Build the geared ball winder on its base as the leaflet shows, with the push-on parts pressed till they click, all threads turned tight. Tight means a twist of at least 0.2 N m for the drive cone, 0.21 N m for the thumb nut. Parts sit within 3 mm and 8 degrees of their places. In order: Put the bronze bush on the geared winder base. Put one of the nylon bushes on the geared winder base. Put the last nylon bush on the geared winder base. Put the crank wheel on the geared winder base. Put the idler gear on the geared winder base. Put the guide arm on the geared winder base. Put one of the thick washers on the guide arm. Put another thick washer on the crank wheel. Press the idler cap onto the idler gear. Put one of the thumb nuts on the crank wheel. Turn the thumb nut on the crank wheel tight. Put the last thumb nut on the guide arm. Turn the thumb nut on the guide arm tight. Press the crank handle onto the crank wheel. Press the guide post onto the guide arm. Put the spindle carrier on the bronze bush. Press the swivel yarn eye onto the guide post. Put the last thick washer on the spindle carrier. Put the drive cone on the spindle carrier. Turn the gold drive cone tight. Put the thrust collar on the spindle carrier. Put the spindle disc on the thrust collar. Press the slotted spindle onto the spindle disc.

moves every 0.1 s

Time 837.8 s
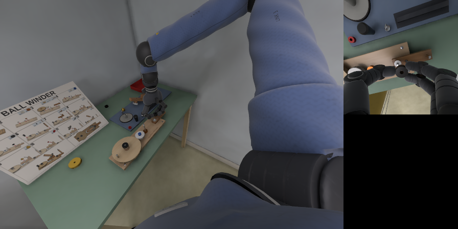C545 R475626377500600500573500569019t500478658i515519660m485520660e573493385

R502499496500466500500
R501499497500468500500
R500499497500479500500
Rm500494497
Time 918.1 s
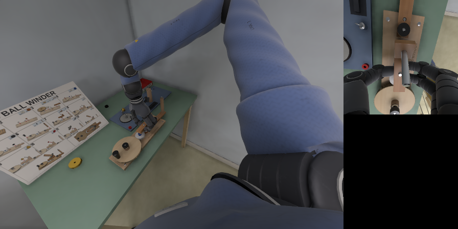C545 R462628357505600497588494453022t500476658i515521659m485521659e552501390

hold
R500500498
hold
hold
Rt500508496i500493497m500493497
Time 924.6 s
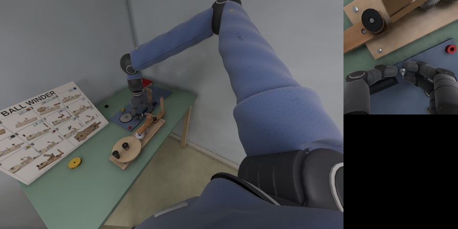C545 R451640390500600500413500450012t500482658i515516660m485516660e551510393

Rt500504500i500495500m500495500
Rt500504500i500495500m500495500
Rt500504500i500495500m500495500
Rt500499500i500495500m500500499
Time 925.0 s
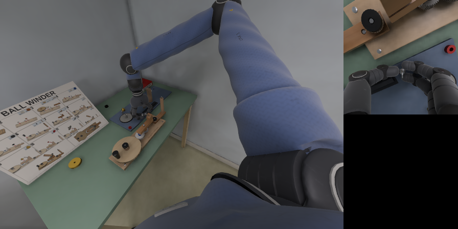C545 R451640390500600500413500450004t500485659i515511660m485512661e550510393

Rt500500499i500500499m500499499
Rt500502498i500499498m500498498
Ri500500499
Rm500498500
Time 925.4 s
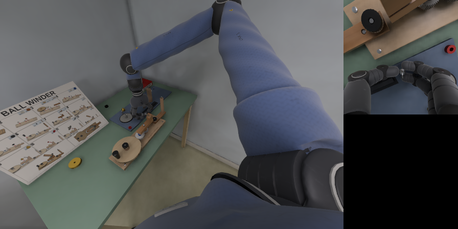C545 R451640390500600500413500450004t500485658i515511660m485512660e550510393

Rt500501500
hold
Rm500498499
Rt500502499
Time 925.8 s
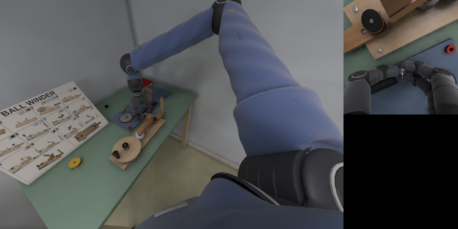C545 R451640390500600500413500450004t500485658i515511660m485512660e550510393

R500498499i500498499
R500493499m500498499
R499486499
R499477499
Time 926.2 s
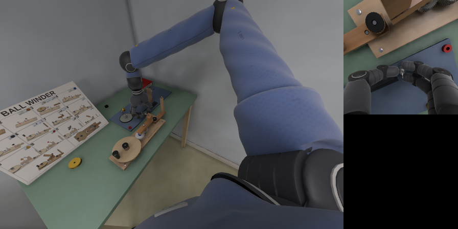C545 R451636390500600500413500450003t500485658i515510660m485512660e551509393

R500471499m500497499
R500464499
R499457499e506477491
R499451499500497499500t500503499e506472489
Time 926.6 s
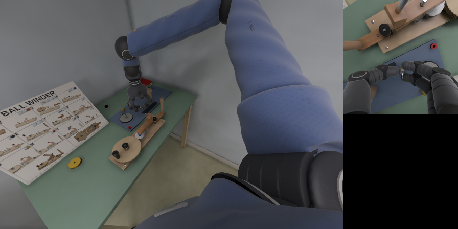C545 R451623390500600500413500451003t500485658i515510660m485511660e554501390

R499448499500492499500i500498499e506473488
R503452500500481500500e509473487
R509459500500471500500e513474486
R519469500500466500500e519479487
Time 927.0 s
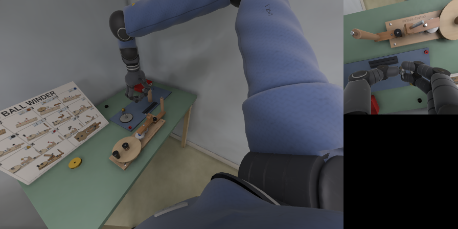C545 R454602390499600500433500425003t500486658i515510660m485511660e559489384

R527478501500465499500
R531487501500466499500
R531493501500466500500
R530497501500466500500e528497493
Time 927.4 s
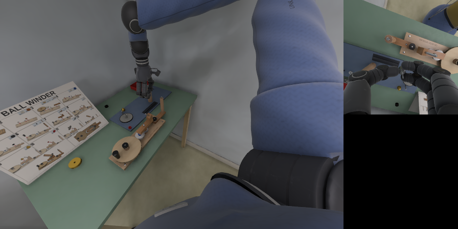C545 R467597391499600500478500402003t500486658i515510660m485511660e571484380

R528498501500466499500e524496493
R524498500500466499500e520497494
R521499500500466500500e519498494
R519499500500466500500
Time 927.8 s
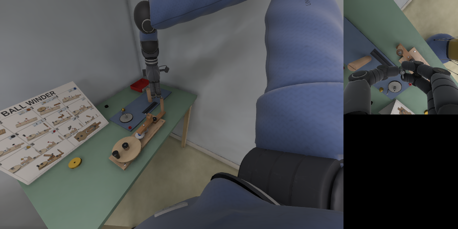C545 R478597392500600500528500404003t500486658i515510660m485511660e581482376

R516498500500465499500
R513499500500466499500
R510499499500466500500e509497495
R507498499500466500500e508495495
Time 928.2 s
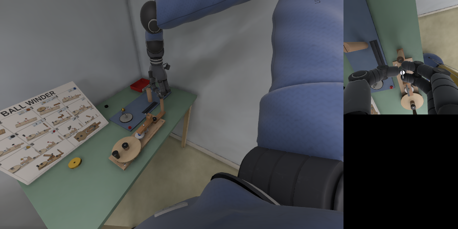C545 R483598392500600500567500426003t500486658i515510660m485511660e585481374

R505498499501468500500e505497497
R502498499501480500500e503499499
hold
R500499498500499500500
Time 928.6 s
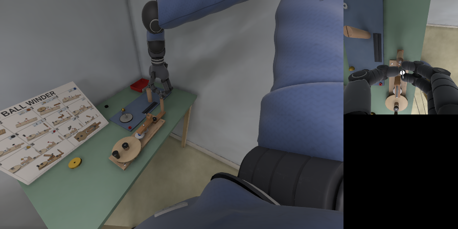C545 R484597393500600500586500450003t500486658i515510660m485511660e586479373

hold
hold
R499498499
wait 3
R499502503498500499500
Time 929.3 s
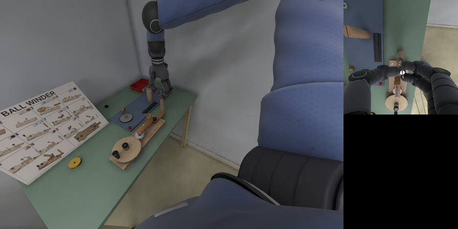C545 R484598393500600500586500450003t500486658i515510660m485511660e586479373

R499506508497500499500
R499510507496500499500
R500510503496500499500
R500507500
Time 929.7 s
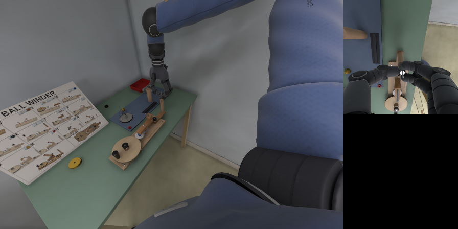C545 R484602395502600494586496450003t500486658i515510660m485511660e584482375

R499503499
R500502498
R500503498
hold
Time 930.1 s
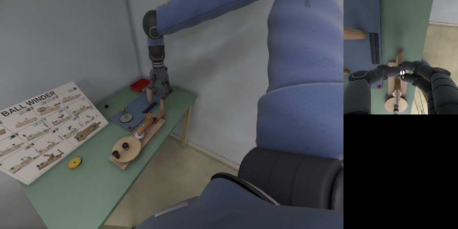C545 R484604395502600494586495450003t500486658i515510660m485511660e584483376

hold
hold
R499501498
R499503499
R500502499
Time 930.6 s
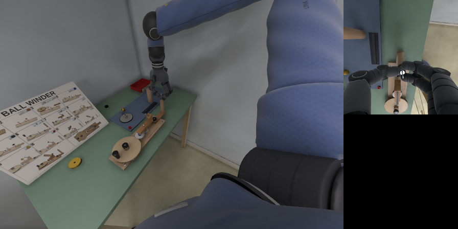C545 R484605395502600494586495450003t500486658i515510660m485511660e583484377

hold
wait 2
Rt500502499m500498499
Rt500499500i500502500m500502499
Rt500496500i500507500m500506499
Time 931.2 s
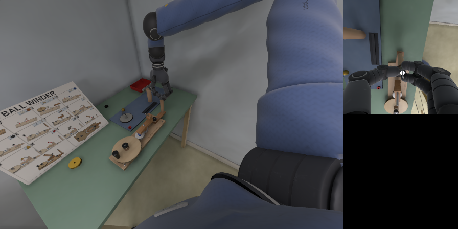C545 R484605395502600494586495450003t500486658i515510660m485511660e583484377

Rt500495501i500508501m500507500
Rt500495501i500508501m500507501
Ri500504500m500503500
Rt500499500i500501500m500501500
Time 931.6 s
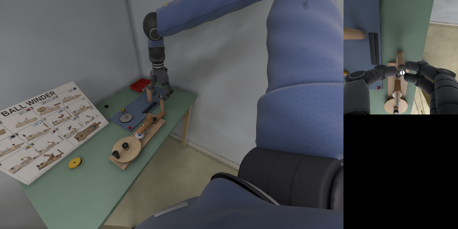C545 R484605395502600494586495450016t500480659i515519660m485519660e583484377

hold
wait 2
R499493498501500500500
R499486498e502493495
R500478498502500501500e505490492
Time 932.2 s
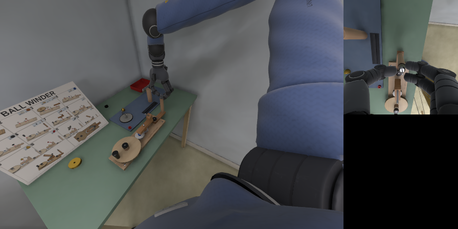C545 R484601395502600495586496450016t500480659i515519660m485518660e584482376

R501475498502500501500
R507481494502500501500
R513491490502500500500
R512500491502500500500
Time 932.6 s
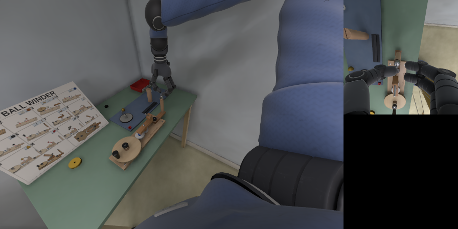C545 R488595393500600499586499450016t500480659i515519660m485518660e589479372

R507504495502500500500
R502505497
R500503498
R500502498
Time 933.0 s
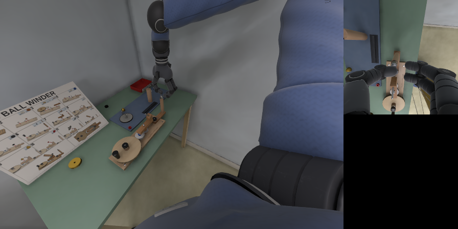C545 R489597392500600500587500450015t500481658i515519660m485518660e591480372

R500503498
R500504498
R500505499500500500500
R500506499t500498503
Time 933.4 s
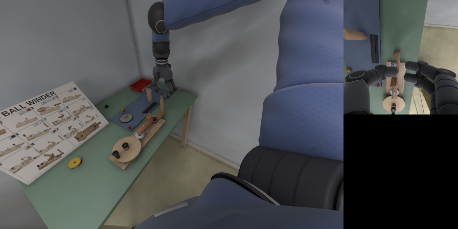C545 R489598393500600500587501450014t500482656i515519660m485518660e591481373

R501506498
R501506498t500496505
hold
Rt500496506
hold
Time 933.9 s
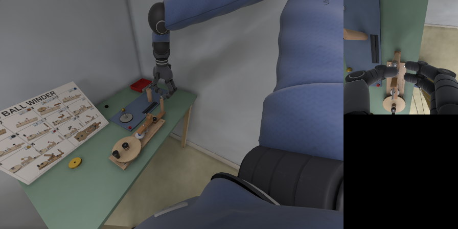C545 R488598393499600501587501450014t500482656i515519660m485518660e592482373

R501504498t500492507i500502500m500502500
R501499499t500491507
R499494501499501499500t500491507i500502500m500502500e497496498
R495490509500505499500t500492505
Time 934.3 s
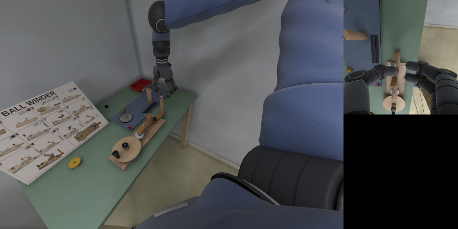C545 R489597393499600500586501449020t500478660i515520660m485520660e592480372

R490488518500509499500
R485490527500513499500t500500499
R482495535500515499500t500504496e477501509
R479498543500516500500t500505496e471504511
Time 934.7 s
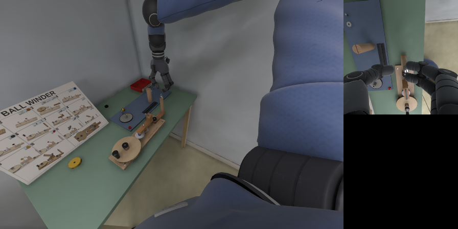C545 R483594404500600499576499435024t500474661i515521660m485521660e584479374

R476499549501516500500e467506513
R474499552501516500500e463509514
R473499554502516500500e459510514
R473499555502516500500e457512513
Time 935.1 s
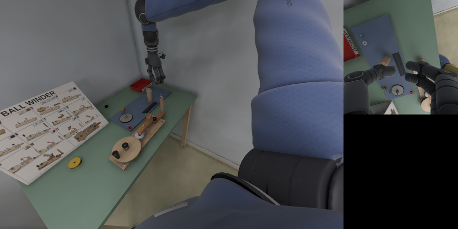C545 R473594426500600499559499419021t500477659i515521660m485521660e568482379

R473499555502516500500e454513513
R474499555502516500500e451515512
R474500555502516500500e447518511
R474504554502516500500
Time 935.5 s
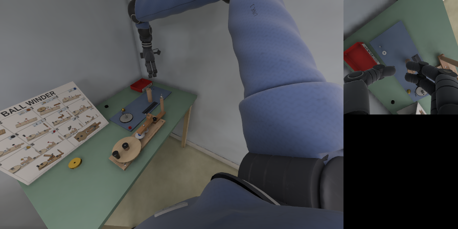C545 R462594450500600498538498407021t500477659i515521660m485521660e547488383

R475512550502515500500
R482530536502513500500
R490547521502511500500
R497554508
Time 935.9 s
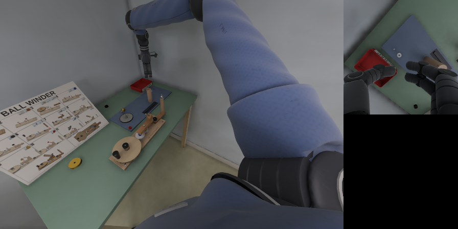C545 R454606467500600498519498402021t500477659i515521660m485521660e531501388

R500551501502502500500
R500544498e501527509
R499538497e499523507
R500530497e499522507
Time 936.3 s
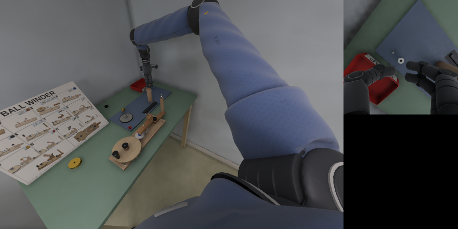C545 R454624467501600500517499401021t500477659i515521660m485521660e530511392

R500524498e501524507
R501516499e502521506
R500510499e500519505
R500503499
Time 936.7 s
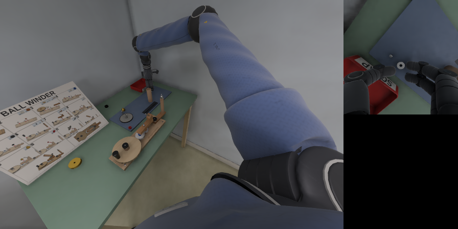C545 R454634467500600500517500401021t500477659i515521660m485521660e532518394

hold
hold
hold
hold
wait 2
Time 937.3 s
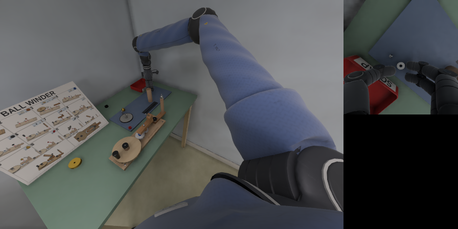C545 R454635467500600500517500402021t500477659i515521660m485521660e532519395

R500504499
R500510499
R500512499
R500509499
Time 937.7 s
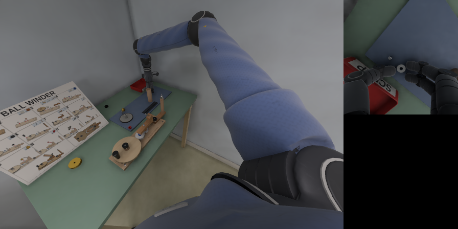C545 R454639468500600500517500402021t500477659i515521660m485521660e532521395

R500505498
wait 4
Ri500501500
hold
hold
Rt500505500i500495500m500495500
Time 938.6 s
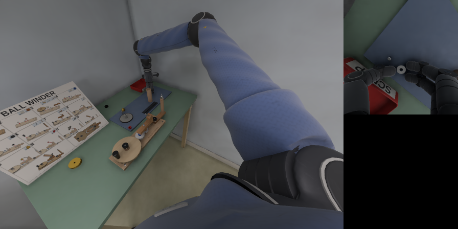C545 R454640468500600500517500402021t500477659i515521660m485520660e532522395

hold
hold
Rt500504500i500495500m500495500
Ri500495500m500495500
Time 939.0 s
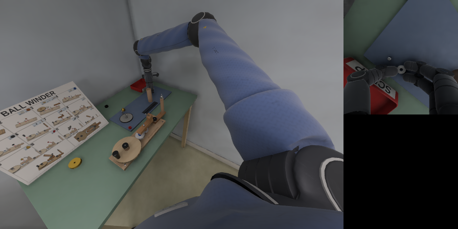C545 R454640468500600500517500402010t500483659i515515660m485515660e532522395

Rt500498500i500495500
Rt500499500i500500499m500499500
Rt500502499i500499499m500499499
Rt500504498
Ri500498499m500498499
Rt500503499
hold
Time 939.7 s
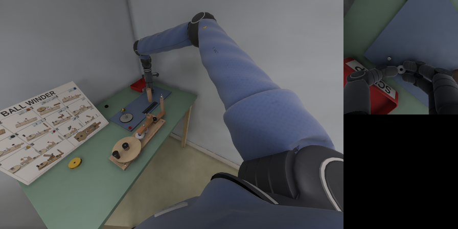C545 R454640468500600500517500402009t500482658i515514660m485514660e532522395

hold
R500492498
R500484498
R499474499
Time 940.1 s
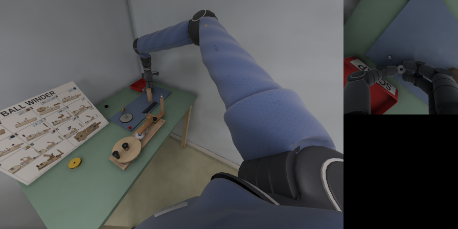C545 R454637467500600500517500402009t500483659i515514660m485514660e533521395

R499467499
R499459499
R500453498
R500445496500498500500e493473491
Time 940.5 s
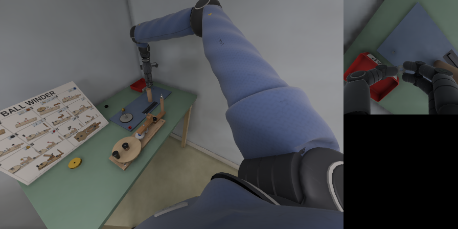C545 R454619467500600500518500402009t500483659i515514660m485514660e533512393

R500442490500496500500e496469489
R500452471499492500500e510470490
R502468452499489500500e525474492
R503484440499487500500
